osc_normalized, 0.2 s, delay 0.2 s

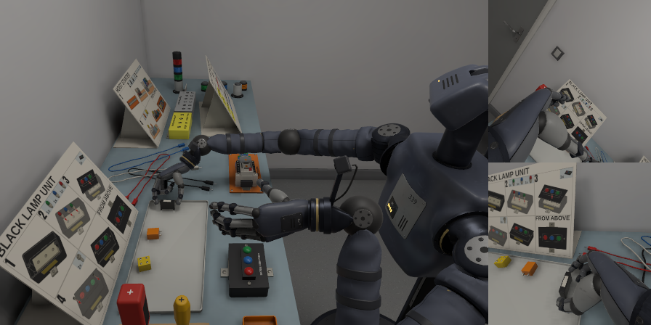R 748 -253 36, 1 68 -74, 100 -1 0, 37, tips 15 11 124, 15 81 125, 6 44 74, -10 40 66, -21 39 59. L 533 112 349, 63 -76 -17, -76 -64 4, 96, tips 15 12 123, 21 -106 124, 4 -106 125, -13 -107 122, -28 -104 102. Base. Camera 566 624 753, -6 -84 -54, -100 4 5

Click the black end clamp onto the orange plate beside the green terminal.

[0.000, 0.000, 0.000, 0.000, 0.000, 0.000, 0.43, 0.000, 0.013, 0.000, 0.000, -0.020, 0.000, 0.000, 0.000, 0.000, 0.000, 0.000, 0.000, 0.000, 0.000, 0.000, 0.000, 0.000, 0.000, 0.000, 0.000, 0.000, -1.00, 0.000, 0.000, 0.000, 0.000, 0.000, 0.000, 0.000, 0.000, 0.000, 0.000, 0.000, 0.000, 0.000, 0.000, 0.000, 0.000, 0.000, 0.000]
